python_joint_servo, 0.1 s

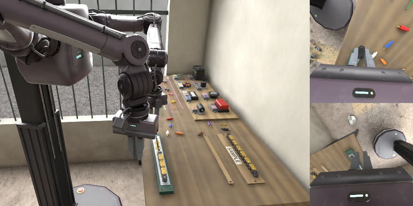R joints -35 124 23 116 -63 18 52, 424 -339 193, 0 0 -100, -100 9 0, 10. L joints 91 24 -111 104 -70 -4 116, 412 68 73, -1 0 -100, 81 59 0, 17. Torso joints 807. Base. Camera 538 -833 596, -12 89 -44, 99 14 2
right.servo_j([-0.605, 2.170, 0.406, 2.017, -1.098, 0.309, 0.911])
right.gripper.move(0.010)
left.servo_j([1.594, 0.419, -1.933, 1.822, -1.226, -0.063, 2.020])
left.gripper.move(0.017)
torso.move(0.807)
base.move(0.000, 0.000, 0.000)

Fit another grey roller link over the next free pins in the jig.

right.servo_j([-0.607, 2.169, 0.405, 2.018, -1.096, 0.307, 0.911])
left.servo_j([1.583, 0.224, -1.915, 1.650, -1.227, -0.023, 1.914])
left.gripper.move(0.000)
